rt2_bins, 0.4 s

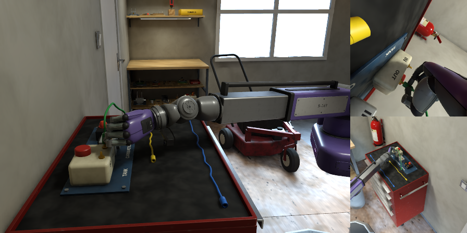R 722 648 91, 96 22 -14, -22 98 2, 0, tips 18 37 104, 19 56 103, 7 33 70, -8 29 64, -17 31 56. Camera 334 1229 363, 30 -90 -31, -95 -32 -1

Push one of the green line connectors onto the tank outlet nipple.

0 128 129 125 125 127 128 254 128 128 128 128 128 128 128 128 128 128 128 128 128 128 128
